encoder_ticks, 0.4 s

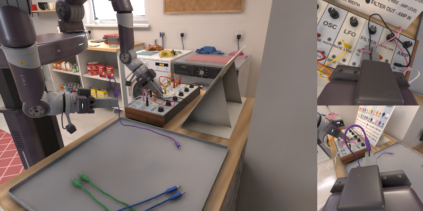R joints 46 58 42 98 -79 -81 -29, 398 -227 1011, 79 58 -21, 62 -77 18, 2. L joints -19 53 34 93 9 -41 0, 507 59 933, 65 -11 -75, -17 -99 0, 10. Torso joints 879. Base. Camera 655 -826 1286, -16 89 -42, 99 16 -3
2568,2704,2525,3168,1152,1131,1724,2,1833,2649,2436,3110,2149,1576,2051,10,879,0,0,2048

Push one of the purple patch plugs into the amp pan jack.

2641,2600,2822,2908,1006,1090,1912,0,1832,2639,2414,3146,2144,1579,2057,0,875,0,0,2048
